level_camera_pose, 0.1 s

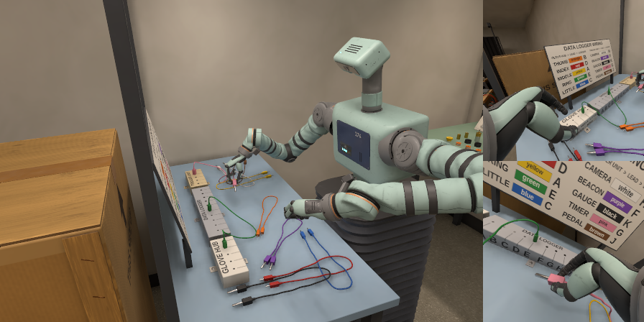R -61 611 1189, 1 96 -29, -100 0 -6, 3, tips 14 27 104, 14 49 105, 6 37 53. L 117 478 714, -20 77 60, 98 21 5, 14, tips 13 -20 104, 13 -58 105, 5 -36 62. Base. Camera 1535, -2 40 92, 100 5 0
R485653547501596471400500494003t500500500i500500500m500500500 L529619429480577560598521505014t500500500i500500500m500500500 B500500500

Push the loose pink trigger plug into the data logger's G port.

R482651546503599487404499473000t502521491i504480490
